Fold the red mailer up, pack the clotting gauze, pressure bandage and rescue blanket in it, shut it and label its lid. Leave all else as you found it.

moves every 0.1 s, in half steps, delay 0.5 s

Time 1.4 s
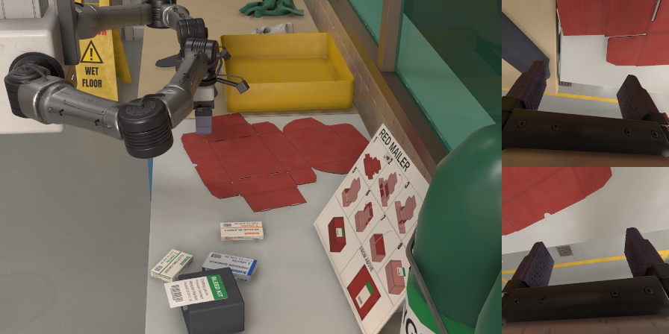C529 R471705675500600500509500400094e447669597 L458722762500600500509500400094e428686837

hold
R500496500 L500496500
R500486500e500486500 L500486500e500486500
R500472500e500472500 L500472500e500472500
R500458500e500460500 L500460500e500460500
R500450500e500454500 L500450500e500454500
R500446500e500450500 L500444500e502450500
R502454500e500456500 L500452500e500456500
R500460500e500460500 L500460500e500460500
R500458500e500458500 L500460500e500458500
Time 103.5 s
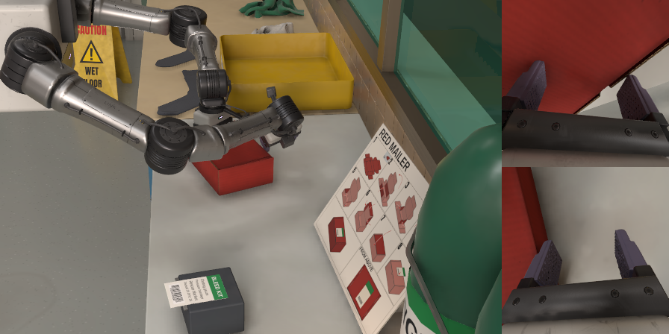C529 R519731704494574567589474537070e455696626 L476732693500600500439500421094e455676771

Re486538533
Re486534535
Re491526528
hold
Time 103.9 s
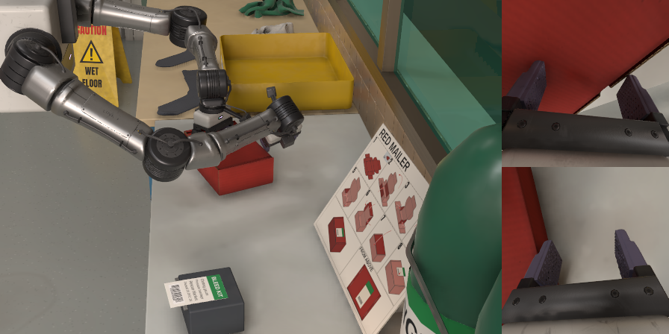C529 R519732704494574567589474537070e452705631 L476732693500600500439500421094e455676771

hold
R500500498
hold
hold
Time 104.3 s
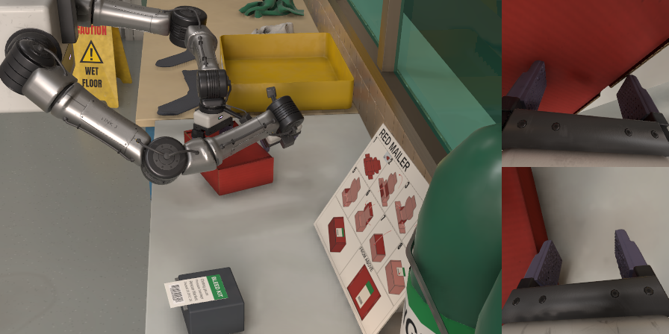C529 R519732704494574567589474537070e449711637 L476732693500600500439500421094e455676771

R511492491 L496498500498500504500
R527480475500500500460 L496482500498500506460
R530462456500504496460 L505462516498502504460
R519446439499510490460 L526448543500506500460
R498444420499516486500 L542450572502508500500
R477452407499518484500 L550456587502508500460e499466564
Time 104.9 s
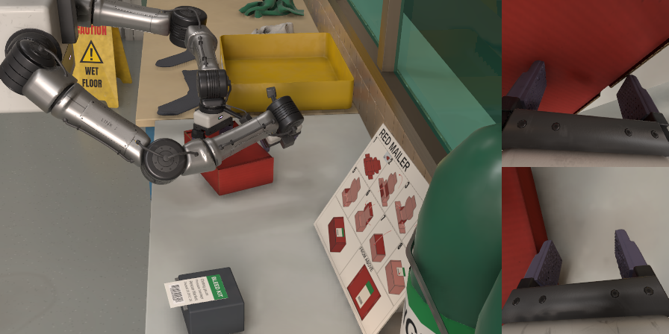C529 R519732704494574567589474537070e450711638 L476732693500600500439500421094e455676771

R461464398499516484467 L549462589500508500460e494466570
R451470395497514482500 L548466585500508498460
R447476397497514482500 L535478562500506498460
R443480399497514482500 L517490529500502498460
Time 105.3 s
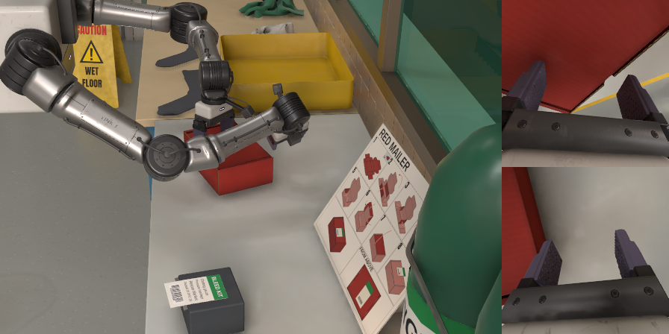C529 R524723694501575567590470533065e450708630 L478724698498600499437498423085e455672778

R439484399497512484500 L504500504500500500460
R437486399497512484500 L500500498500500500465
R437490399499512482500 L500500500
R435492400499510482500e392490420
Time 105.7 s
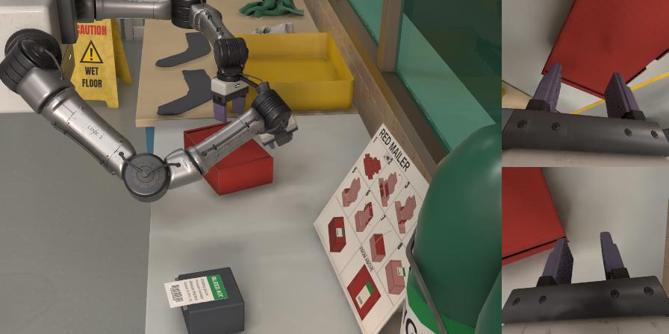C529 R516715673518575564588459523030e437712609 L488716716499600499433498426049e454666791

R433496400497510482500e386484426
R433496402497512480500e381478432
R435498402497512480500e379484446
R433498404497510480500e381514478
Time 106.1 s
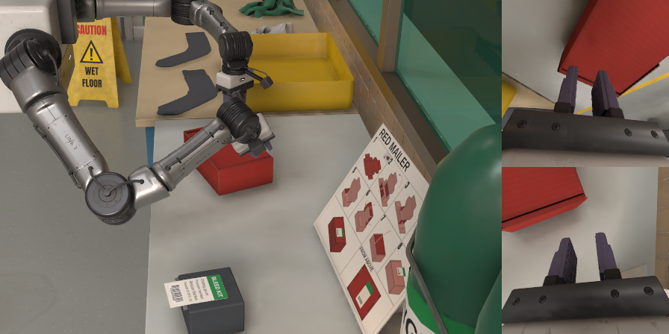C529 R504712652533573560585449515028e419711590 L490716718499600499432498427013e454666791

R433504402497510480500e384536502 L500500500
R435510402497512480500e385542516
R437512401497512478500e392542526
R437512397497512478500
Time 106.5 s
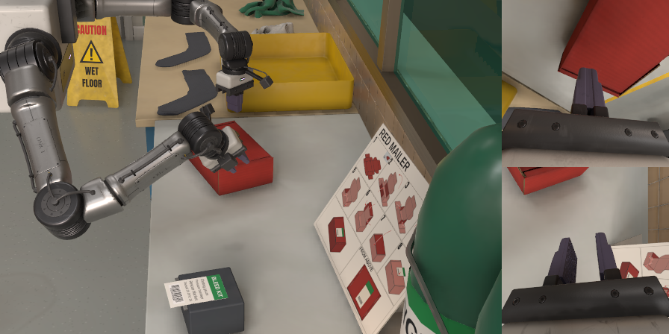C529 R491711632548568556577437510028e395708576 L490716718499600499432498427000e454666791

R439518397497512476500
R441522397497512476500
R445526395497512476500
R449528393497512474500
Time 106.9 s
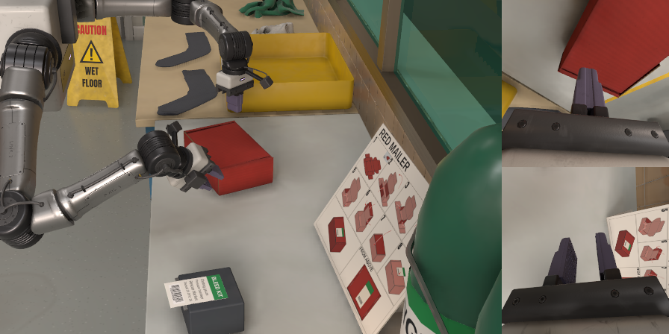C529 R477711612561561550568427506028e372715578 L489716718499600499432498426000e454666791

R456532392497512472500
R460536392497512472500
R468538392497512472500
R474542390498512470500
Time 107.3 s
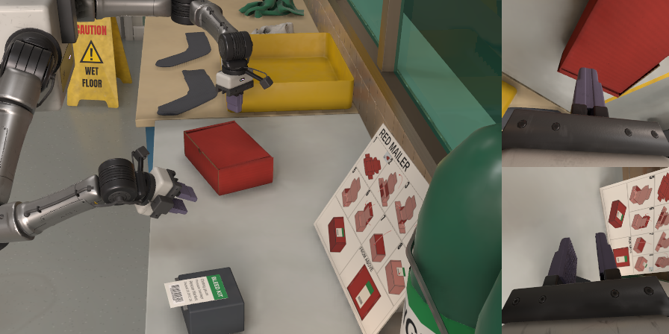C529 R465714591575550544554416503028e355723586 L489716718499600499432499427000e454666791

R486546391498510468500
R496550392498510466500
R509548410500510464500
R518540433502508464500e584518508
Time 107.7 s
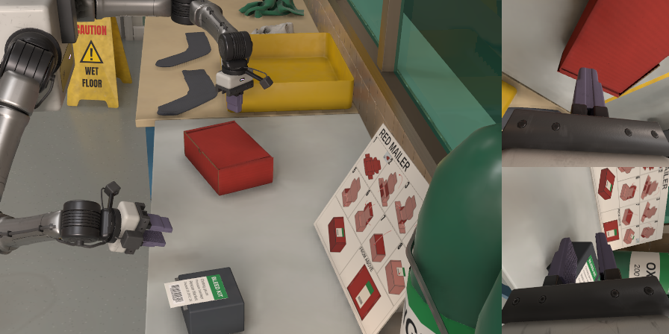C529 R456719569586535536537407501028e351729595 L489716718499600499432499427000e454666791

R520528461501504474500e574514510
Re544508506
hold
hold
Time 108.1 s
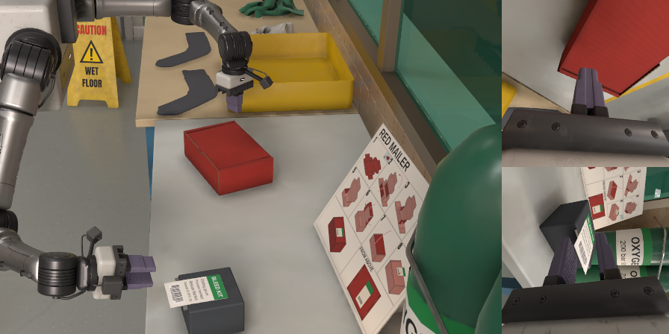C529 R453728546595514529515401501028e362734597 L489716718499600499432499427000e454666791

hold
hold
hold
hold
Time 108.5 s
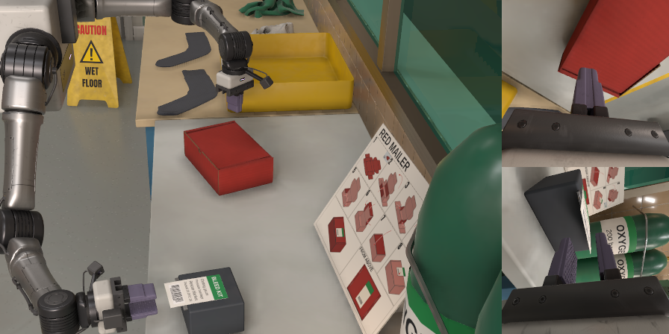C529 R456733539596500527500400500028e371736598 L490716718499600499432499427000e454666791

R500502502
hold
hold
hold
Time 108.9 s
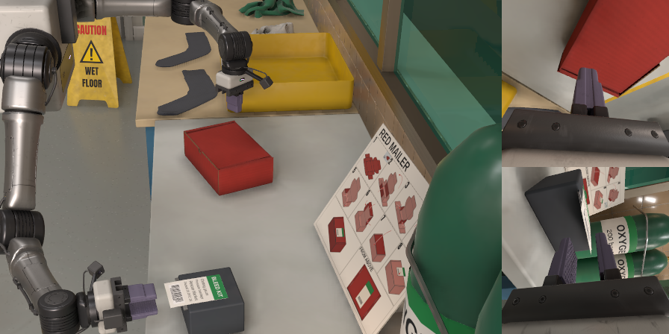C529 R456733540596500527500400500028e371736599 L489716718499600499432499427000e454666791

E497500
E479501
E449503
E415505
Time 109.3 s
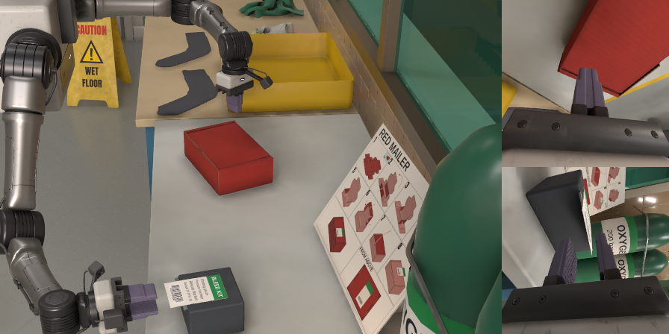C529 R456733540596500527500400500028e371736599 L489716718499600499432499427000e454666791

E393507
E390507
E408506
E441504
hold
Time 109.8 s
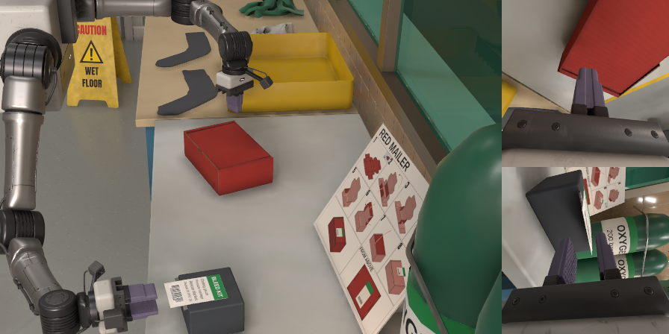C529 R456733540596500527500400500028e371736599 L489716718499600499432499427000e454666791

hold
hold
hold
hold
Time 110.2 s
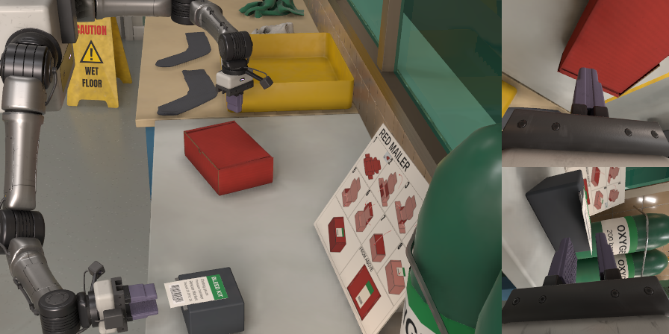C529 R456733540596500527500400500028e371736599 L489716718499600499432499427000e454666791

hold
R521498504
R541498510
R549498512499502498500
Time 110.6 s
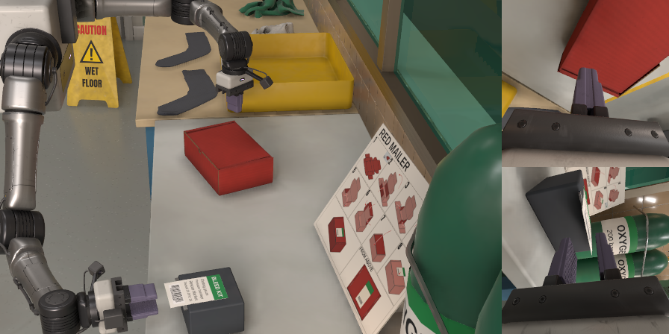C529 R456733540596500527500400500028e371736599 L489716718499600499432499427000e454666791

R540498511
R520500506
hold
hold
R500500500501500502472
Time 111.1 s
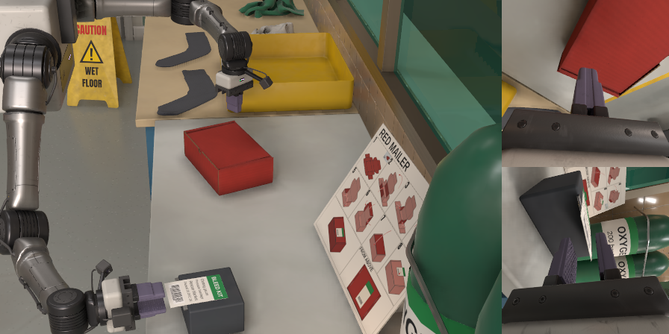C529 R462733541596500526500400500028e375736599 L490716718499600499432499427000e454666791

hold
R500500500500500500500
hold
hold
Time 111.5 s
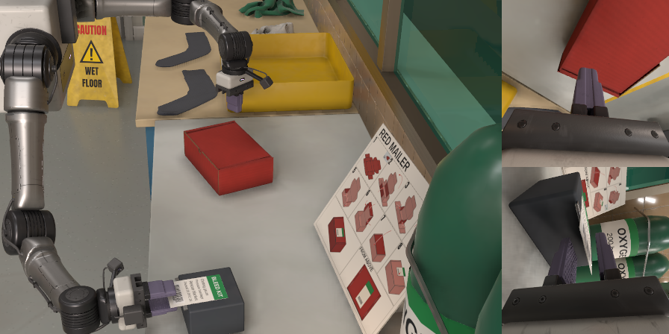C529 R465733542597500526500400500028e377736599 L489716718499600499432499427000e454666791

hold
hold
hold
R500502500
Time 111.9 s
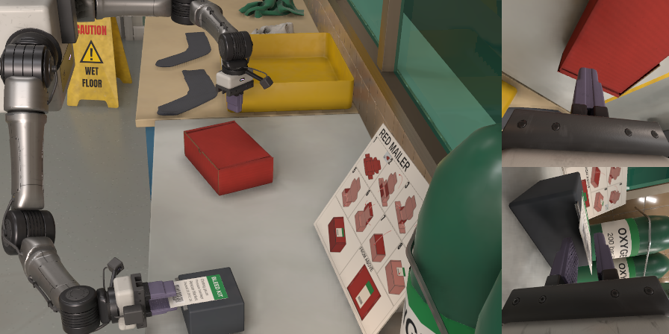C529 R465733542597500526500400500015e377736599 L489716718499600499432499427000e454666791

R500492500
R500480500
R497466499
R495458499
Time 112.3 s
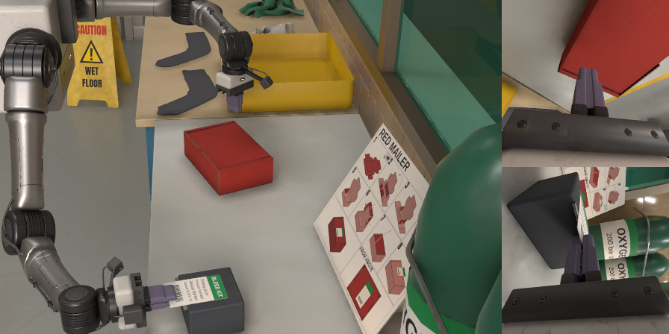C529 R465732542597499526499400500000e377736599 L489716718499600499432499427000e454666791

R489452497
R489452497
R492468498
hold
hold
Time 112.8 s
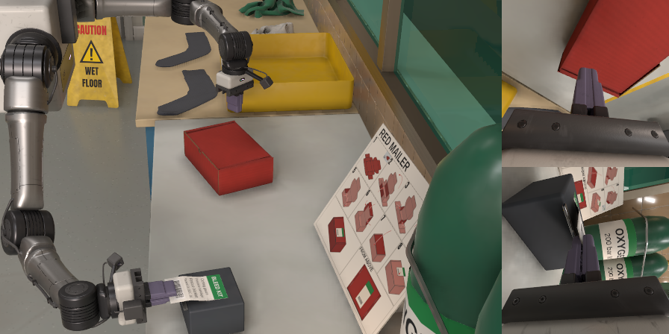C529 R465727542597500526500400500000e376736598 L490716718499600499432499427000e454666791

R501500502
R501500506 L497500499500498500500
R505500539500496500500 L486500499500492500500
R507500577500494500500e476526538 L475500501500486500500
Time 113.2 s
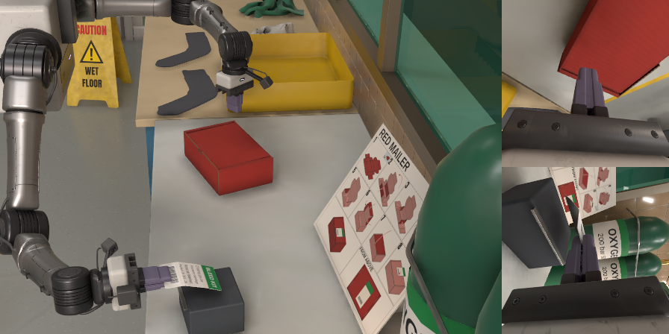C529 R463720541597500526500400500000e374735597 L489716718499600499432499427000e454666791

R509498607502494499500e471534553 L479500504
R511496618502494499500e473536559 L490500503501496502500
R512492617501492497500e477534558
R512490617499492498500 L502500496500500500500
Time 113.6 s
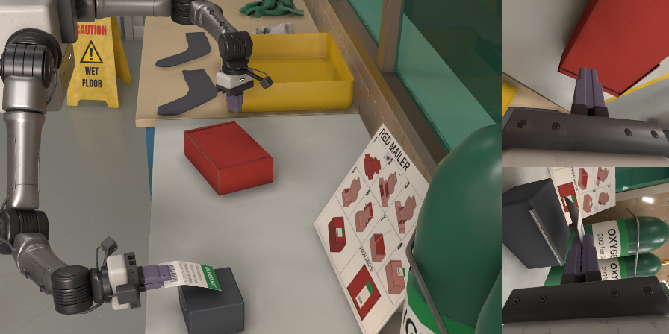C529 R463720542597500526500400500000e374736598 L489716718499600499433499426000e454666792

R510490616500494500500
R509492619500494500500 L500500500
R511492618
R512492617500494500500
